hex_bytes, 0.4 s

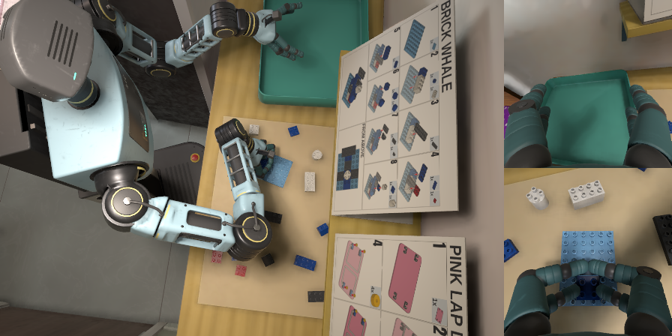R 44 1105 267, 50 84 -20, -37 0 -93, 0, tips 19 -6 109, 19 7 109, -19 18 109, -19 -18 109. L 114 871 596, 87 47 17, 4 28 -96, 112, tips 19 66 131, 19 -66 131, -19 -66 131, -19 66 131. Base. Camera 1147, -1 97 23, 100 1 0

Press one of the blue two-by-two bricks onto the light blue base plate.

7B280987F800800800FFF8008008008008008008008008008008008007FF7FD7FB800800800000800800800800800800800800800800800800800800800
